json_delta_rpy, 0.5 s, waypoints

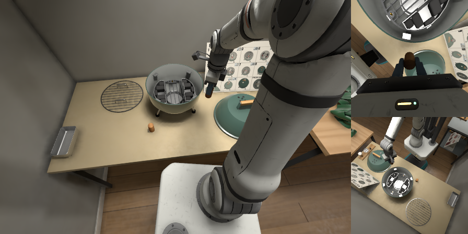R 475 28 993, 1 0 -100, 95 -32 0, 29. Camera -7 154 1490, 54 3 -84, 6 -100 0

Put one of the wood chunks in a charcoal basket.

{"arm": {"position": {"x": 85.4, "y": 75.5, "z": 20.0}, "rotation": {"roll": 0.1, "pitch": -0.3, "yaw": 21.6}, "grip": 0.18}}
